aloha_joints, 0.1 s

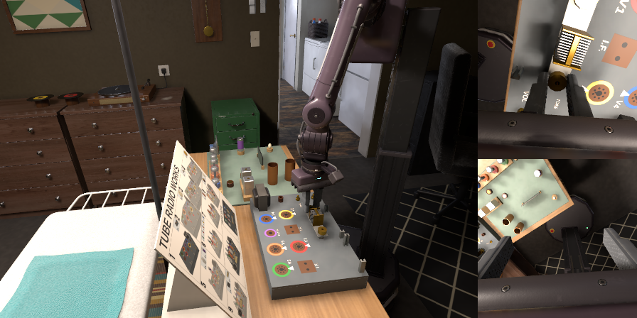R joints 148 -11 -117 70 -79 67 163, 436 88 574, 0 0 -100, 0 -100 0, 110. L joints 12 106 -87 106 -14 1 -140, 130 547 77, 0 0 -100, 77 64 0, 22. Torso joints 934. Base. Camera 41 1250 595, 35 -81 -46, -93 -38 -5
[0.201, 1.857, -1.526, 1.842, -0.241, 0.016, -2.442, 0.20, 2.591, -0.200, -2.042, 1.220, -1.371, 1.162, 2.853, 1.00, 0.934, 0.000, 0.000, 0.000]

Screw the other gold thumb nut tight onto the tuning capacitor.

[0.186, 1.854, -1.515, 1.838, -0.238, 0.018, -2.881, 0.16, 2.588, -0.198, -2.038, 1.224, -1.371, 1.156, 2.857, 1.00, 0.935, 0.000, 0.000, 0.000]
